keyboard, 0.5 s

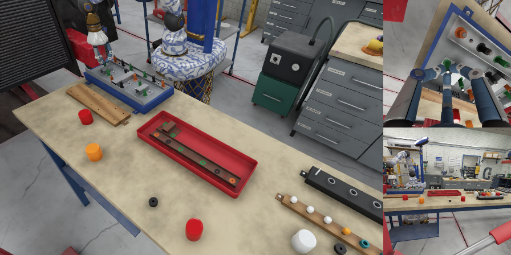R -410 565 1004, 3 100 -2, 80 -4 -59, 10, tips 0 -12 147, 12 7 147, -11 7 147. Base. Camera 611, 3 71 70, 100 -5 0

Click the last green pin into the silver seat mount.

> a1 r73 z10 thumb 0 -6 0 index 4 3 0 middle -5 3 0
